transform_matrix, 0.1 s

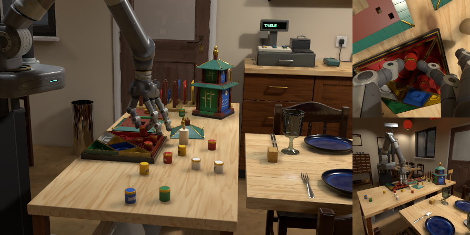R 431 287 75, 0 0 -100, 100 0 0, 24, tips 0 -26 175, 30 95 176, 0 21 177, -30 95 176. Base. Camera 1417 -949 515, -54 80 -25, 83 56 2
matrix: -0.001 1.000 0.003 0.431 1.000 0.001 0.002 0.287 0.002 0.003 -1.000 0.075; gripper: 0.024; thumb: 0.000 -0.026 0.175; index: 0.030 0.095 0.176; middle: 0.000 0.021 0.177; ring: -0.030 0.095 0.176
base: 0.000 0.000 0.000

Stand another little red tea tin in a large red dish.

matrix: -0.001 1.000 0.003 0.432 1.000 0.001 0.003 0.287 0.003 0.003 -1.000 0.070; gripper: 0.009; thumb: 0.000 -0.014 0.171; index: 0.030 0.094 0.177; middle: 0.000 0.006 0.171
